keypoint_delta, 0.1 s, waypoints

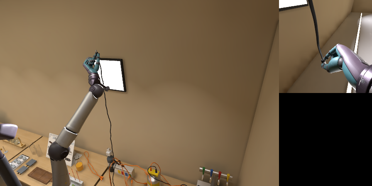R -275 234 1029, 37 -78 51, -81 1 59, 2, tips 14 35 125, 16 59 126, 7 45 63, -10 44 55, -22 42 50. Base. Camera 2353, -3 44 90, 100 8 0

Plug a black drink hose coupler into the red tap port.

R501500499495500506502500500t506532486i505469485m500500500
